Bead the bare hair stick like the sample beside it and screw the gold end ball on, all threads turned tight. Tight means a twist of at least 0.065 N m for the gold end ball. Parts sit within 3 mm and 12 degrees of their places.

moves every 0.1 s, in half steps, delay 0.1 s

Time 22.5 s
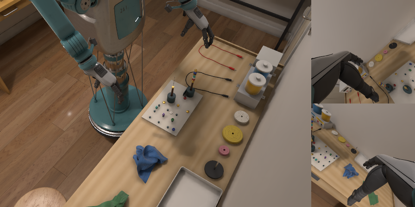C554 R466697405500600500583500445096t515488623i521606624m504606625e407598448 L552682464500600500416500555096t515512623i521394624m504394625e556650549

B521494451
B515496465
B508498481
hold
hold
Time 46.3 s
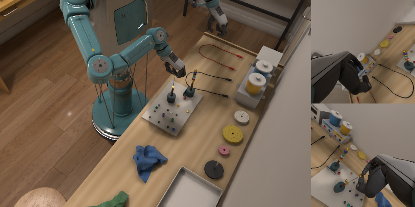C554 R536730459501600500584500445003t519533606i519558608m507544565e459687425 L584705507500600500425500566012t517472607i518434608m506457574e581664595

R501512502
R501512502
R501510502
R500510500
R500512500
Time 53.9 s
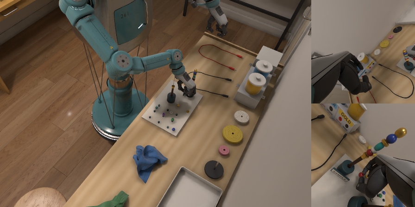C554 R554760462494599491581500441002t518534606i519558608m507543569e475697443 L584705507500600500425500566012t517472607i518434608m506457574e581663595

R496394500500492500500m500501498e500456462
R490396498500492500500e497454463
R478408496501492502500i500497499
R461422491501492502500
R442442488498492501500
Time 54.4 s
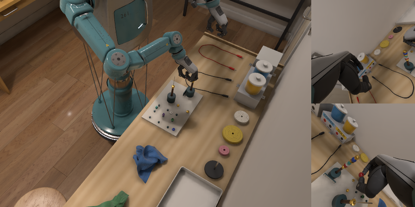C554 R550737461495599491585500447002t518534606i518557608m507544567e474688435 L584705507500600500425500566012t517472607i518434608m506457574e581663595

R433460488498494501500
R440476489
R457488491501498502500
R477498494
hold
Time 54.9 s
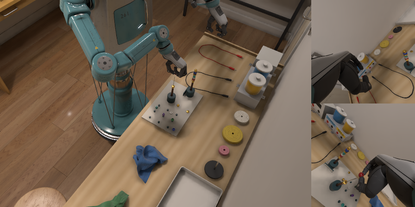C554 R536729458495599490587499450002t518534606i518557608m507544567e463685426 L584705507500600500425500566012t517472607i518434608m506457574e581663595

hold
R501500502
hold
R499502503
R499506503
R500510504
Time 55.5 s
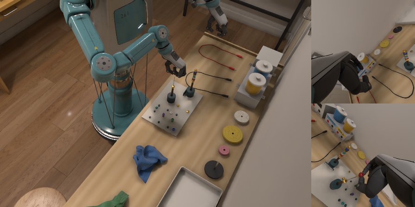C554 R536729458495599490587500450002t518534606i518557608m507544567e462685426 L584705507500600500425500566012t517472607i518434608m506457574e581663595

R499512503
R498512501
R500510500
R502510499
R500510500e499498498
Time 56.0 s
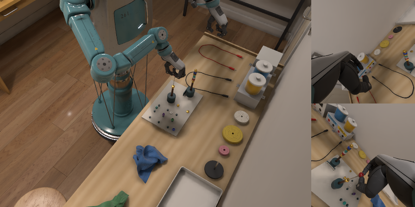C554 R536732459494599490587500450002t518534606i518557608m507544567e462687426 L584705507500600500425500566012t517472607i518434608m506457574e581663595

R500514500
R500518500
R500528500
R500532500
R500536500
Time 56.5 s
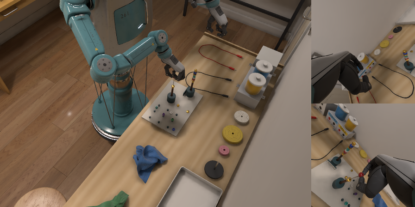C554 R536737459494599490587500450002t518534606i518557608m507544567e461689427 L584705507500600500425500566012t517472607i518434608m506457574e581663595

R500538500
R500538500
R500536500
R500528500
R498522501
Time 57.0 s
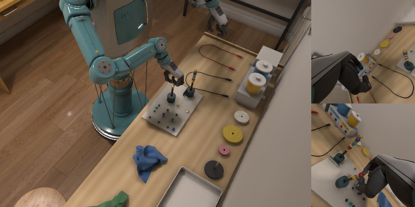C554 R536747459494599490587500450002t518534606i518557608m507544567e460693429 L584705507500600500425500566012t517472607i518434608m506457574e581663595

R500512500t500501500i500499500
Rt500499500i500501500
R500500500t500498500
Rt500498500i500502500
Rt500497500i500503500
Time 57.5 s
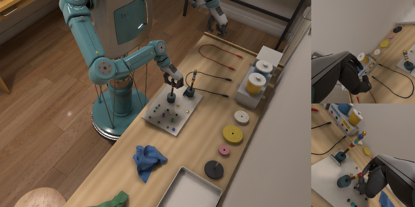C554 R536749459495599490587500450004t518532606i518559608m507544567e460694429 L584705507500600500425500566012t517472607i518434608m506457574e581663595

Rt500495500i499507499m500500501
Rt500496500m500499504
Rm500499505
Rm500499505
Rm500500504
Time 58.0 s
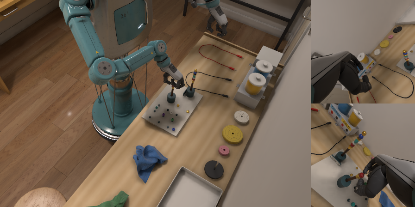C554 R536749459495599490587500450012t518528606i517565607m507543570e460694429 L584705507500600500425500566012t517472607i518434608m506457574e581663595

hold
hold
R500482500e505486493
R500458500
R500430500
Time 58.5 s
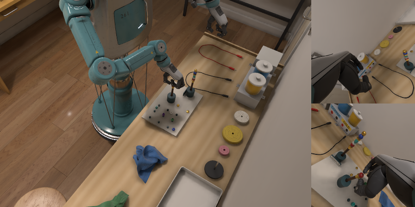C554 R535746459495599490587500450012t518527606i517566607m507543574e460692428 L584705507500600500425500566012t517472607i518434608m506457574e581664595

R502416499
R502428490500492500500
R501454479500484500500
R499488469501474502500
R500510462503466501500e456480471
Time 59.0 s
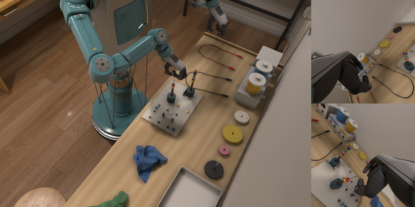C554 R536730456496599490590500457012t518527606i517566607m507543574e458684423 L584705507500600500425500566012t517472607i518434608m506457574e581664595

R501520459502462499500e452482473
R500522462500462500500
R499526467500460500500
R500526470502460499500
R500528475502462499500
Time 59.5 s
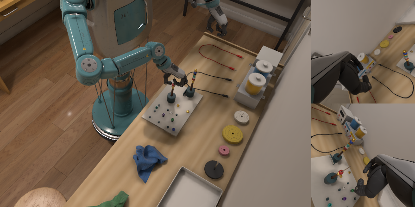C554 R536736446499599490600501491012t518527606i517566607m507543574e447681418 L584705507500600500425500566012t517472607i518434608m506457574e581664595

R501530479500462500500
R499530485500462500500
R500530487503460501500
R499532489503460501500
R502532490500462500500
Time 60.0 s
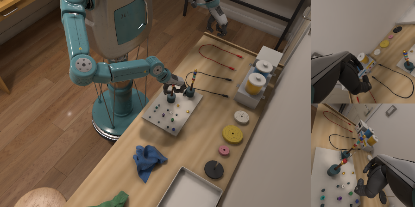C554 R536744442502600492596501526012t518527606i517566607m507543574e446679417 L584705507500600500425500566012t517472607i518434608m506457574e581664595

R501534493500462500500
R499534494500460500500
R498536496500460500500
R499536498500460500500
R500538500501460502500
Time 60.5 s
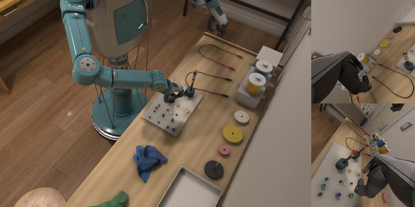C554 R536753440504600493581500558012t518527606i517566607m507543574e449683419 L584705507500600500425500566012t517472607i518434608m506457574e581664595

R500540500503460501500
R500540500502460499500
R499544498500462500500
R500550500498462501500
R500552500500466500500
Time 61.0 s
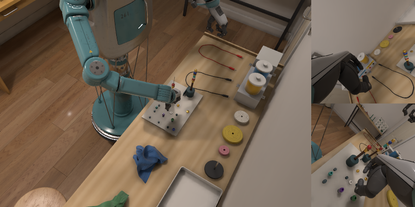C554 R536764440506600496556500583012t518527606i517566607m507543574e458691427 L584705507500600500425500566012t517472607i518434608m506457574e581664595

R500548500500478500500
R500542500499490498500
R500526500
hold
hold
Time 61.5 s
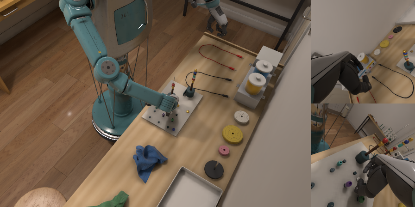C554 R536774440507600497544499590012t518527606i517566607m507543574e463696433 L584705507500600500425500566012t517472607i518434608m506457574e581664595

hold
hold
R504510495
R508518494
R509522495
R505520497
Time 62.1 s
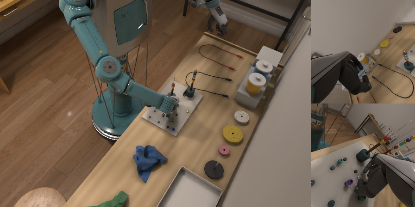C554 R537776439507600497544500590012t518527606i517566607m507543574e465696434 L584705507500600500425500566012t517472607i518434608m506457574e581664595

R502516499
R500512500
hold
hold
Rt500503500i500498501
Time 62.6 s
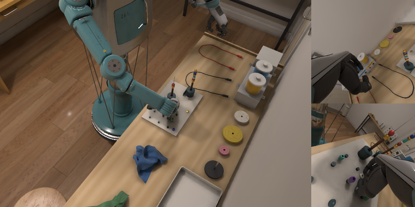C554 R537779439507600497544500590012t518527606i517566607m507543574e469698438 L584705507500600500425500566012t517472607i518434608m506457574e581664595

Rt500505500i501496501
hold
Ri501495500
Rt500502500i500495500
Ri500495500
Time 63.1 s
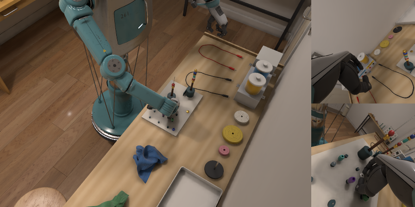C554 R538779439507600497544500590005t518532606i519561607m507543574e469698438 L584705507500600500425500566012t517472607i518434608m506457574e581664595

Ri500498500
Rt500500499
Rt500502498i500498498m500500497
Ri500498499
Rt500503499i500497499m500500497
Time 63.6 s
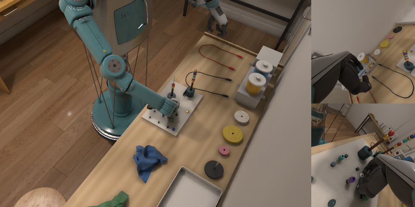C554 R537779439507600497544500590003t518533606i518558607m507543573e469698438 L584705507500600500425500566012t517472607i518434608m506457574e581664595

Rm500500497
Rm500500497
R500498500i500497499m500500497
R500484500m500500497
R500464500500502500500m500500497e482480469
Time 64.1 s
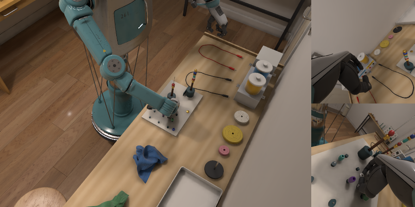C554 R537779439507600497544500590002t518534606i518558607m507544568e469698438 L584705507500600500425500566012t517472607i518434608m506457574e581664595

R502438499500510500500i500498500m500501498e465466451
R500420500501520502500t500501500e452458442
R498418501501528502500t500501501i500500501m499500508e449458445
R498448501500520500500t500504501i500497501e467472467
R499482503502508499500
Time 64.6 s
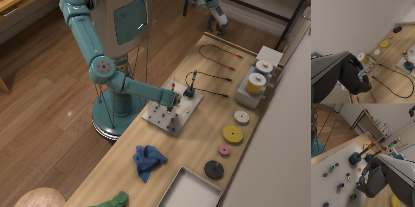C554 R537762439506600495557501582000t518536606i519555607m506544569e457688425 L584705507500600500425500566012t517472607i518434608m506457574e581664595

Rt500504500i501496500m500500503
Rt500504501
R500500500500500500500i500498500
Rt500499500i500499500
Rt500501498i500497498m500500498
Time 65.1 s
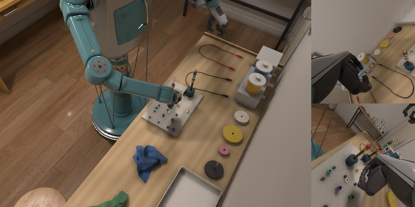C554 R537761439506600496559500581000t518540607i519553609m506543574e457688424 L584705507500600500425500566012t517472607i518434608m506457574e581664595

R500496500
R498488501500502500500t500498500i500502499m500500499
R496484502500506500500t500492500i499510500m500500501
R494498501502514499500t500489500i498514500m500500502
R494514501502522499500t500490500
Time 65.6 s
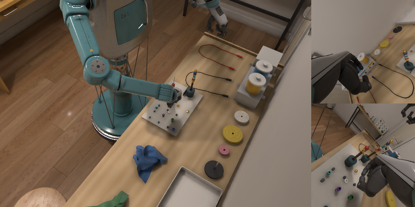C554 R537759439506600496562499578003t518534606i518560607m506543574e455687423 L584705507500600500425500566012t517472607i518434608m506457574e581664595

R494524501502530499500
R496526500502534499500
R496524500502534499500
R496522500502534499500
R496522502502534499500e488494495
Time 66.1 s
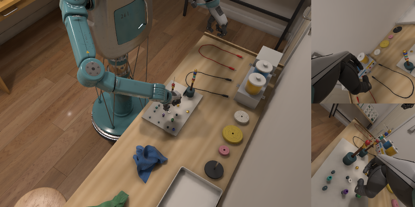C554 R535765439505600496582498557012t518528606i517566608m506543574e450689422 L584705507500600500425500566012t517472607i518434608m506457574e581664595

R496522502501534497500
R496520500501534497500
R496522500502534499500
R496522502502532499500
R496522502502528499500
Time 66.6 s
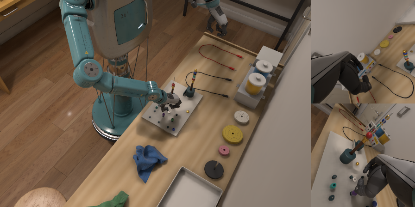C554 R534771440505600495596496529012t518528606i517566608m506543574e447690422 L584705507500600500425500566012t517472607i518434608m506457574e581663595

R496518500502522499500
R497514499502516499500
hold
hold
hold
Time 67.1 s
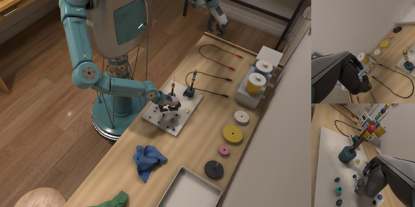C554 R534774440505600496598496518012t518528606i517566608m506543574e445695424 L584705507500600500425500566012t517472607i518434608m506457574e581663595

R501512502
R503520501
R502524499
R501522497
R501516497
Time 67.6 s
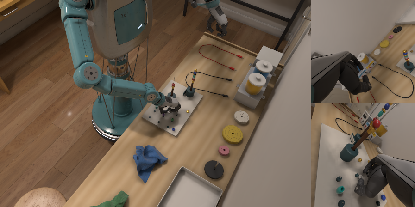C554 R534779440505600496598496518012t518528606i517566608m506543574e446697426 L584705507500600500425500566012t517472607i518434608m506457574e581663595

R500510500
hold
R500504500
Rt500502501i500498500
Rt500504501i500495501
hold
Rt500504500i500495500
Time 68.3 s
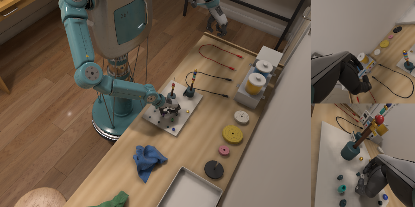C554 R534779439505600496598496518007t517531606i518562608m506543574e447697426 L584705507500600500425500566012t517472607i518434608m506457574e581663595

Ri501495500
Rt500502500i501495500
Rt500500501i500499500
Rt500500499i500499499m500500499
Rt500501498i500498498m500500497
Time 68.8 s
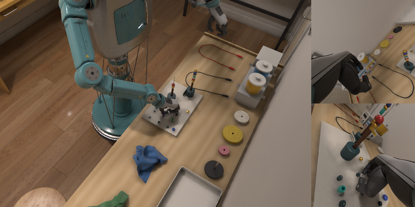C554 R534779439505600496598495518004t517533606i518559608m506543574e447697426 L584705507500600500425500566012t517472607i518434608m506457574e581663595

hold
Rt501503499i501496499m500500497
Rt501502500m500500497
Rm500500497
Rm500500497
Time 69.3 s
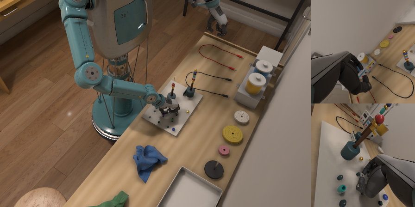C554 R534779439505600496598495518003t518533605i519559607m506543570e447697426 L584705507500600500425500566012t517472607i518434608m506457574e581663595

R498502501
R498500501m500500497
R500496500
R500490500
R502482499m500501498
